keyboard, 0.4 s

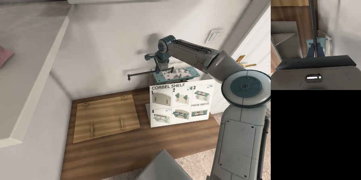R 144 492 569, -4 97 26, -23 -26 94, 10. Base. Head 50 50. Camera 761, 0 77 64, 100 0 0

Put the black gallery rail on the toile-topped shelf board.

> d110 f8 w20 j1 x10
